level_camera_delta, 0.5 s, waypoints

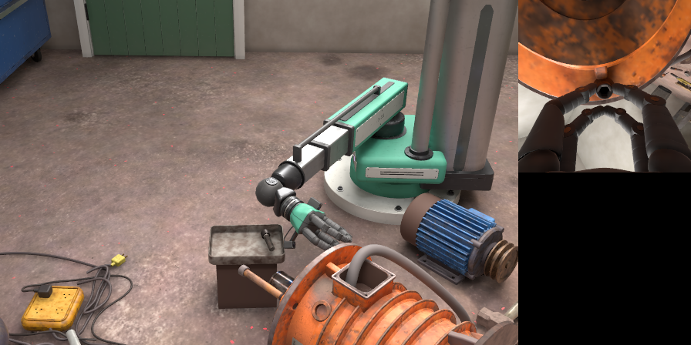R 187 878 1138, 68 15 -72, 54 56 62, 18, tips 19 -17 146, 18 17 146, -18 4 143, -18 -7 144. Camera 1184, 0 51 86, 100 1 0

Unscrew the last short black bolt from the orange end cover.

R505509508445485566484t499507498i500491497m500493497r500507497
